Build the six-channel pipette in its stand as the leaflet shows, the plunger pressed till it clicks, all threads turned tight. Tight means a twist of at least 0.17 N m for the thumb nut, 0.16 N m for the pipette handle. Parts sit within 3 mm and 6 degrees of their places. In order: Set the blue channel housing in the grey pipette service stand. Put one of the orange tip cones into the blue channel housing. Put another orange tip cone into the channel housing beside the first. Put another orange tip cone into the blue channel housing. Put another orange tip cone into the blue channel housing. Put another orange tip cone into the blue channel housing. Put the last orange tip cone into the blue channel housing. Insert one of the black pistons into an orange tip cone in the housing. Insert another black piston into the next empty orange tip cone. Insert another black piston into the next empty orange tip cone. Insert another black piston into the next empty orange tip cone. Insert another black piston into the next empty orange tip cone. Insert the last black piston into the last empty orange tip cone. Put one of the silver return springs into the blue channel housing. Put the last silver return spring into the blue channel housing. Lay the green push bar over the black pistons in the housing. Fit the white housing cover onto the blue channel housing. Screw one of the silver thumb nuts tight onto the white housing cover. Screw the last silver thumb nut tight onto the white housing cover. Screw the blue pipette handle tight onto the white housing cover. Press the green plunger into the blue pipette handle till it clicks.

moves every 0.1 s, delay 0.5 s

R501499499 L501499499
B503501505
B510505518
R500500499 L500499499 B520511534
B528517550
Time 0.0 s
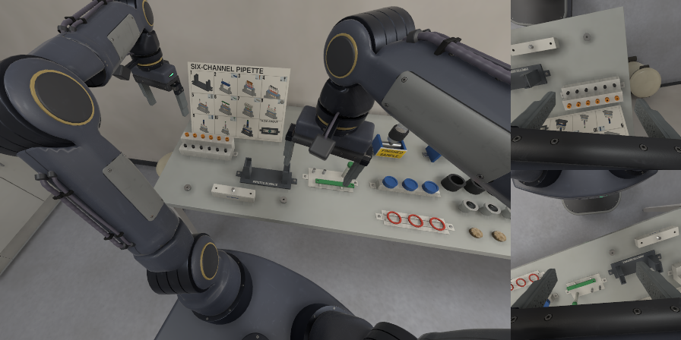C554 R533584310500600500409500542110e570529242 L439595376500600500409500542110e440535298 E525554

B534521561
B538523569
B539523570
B536521565
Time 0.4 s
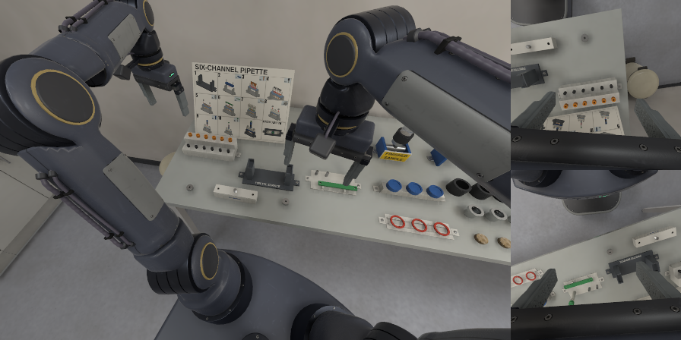C554 R533583311500600500409500542110e570529241 L439594376500600500409500542110e441536299 E525554

B531519557
B523513541
B514508526
hold
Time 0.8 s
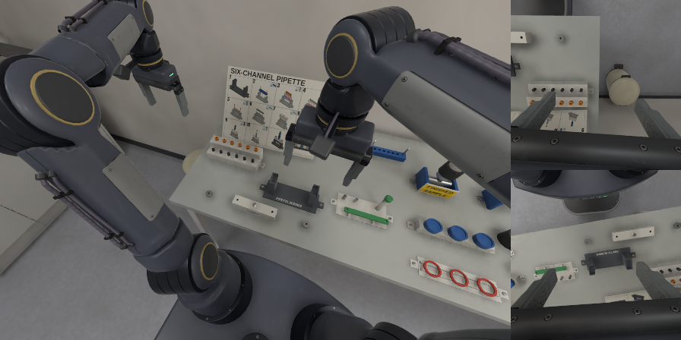C554 R533584310500600500409500542110e570529237 L439595376500600500409500542110e442536297 E525554

hold
B500500501
hold
hold
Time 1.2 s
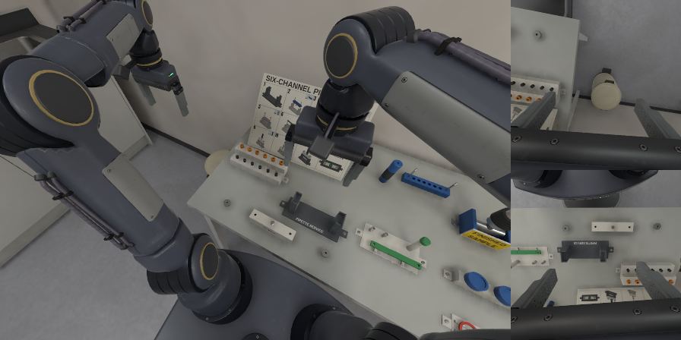C554 R533584310500600499409501542110e571529239 L439595375500600500409500542110e441535296 E525554

hold
hold
hold
hold
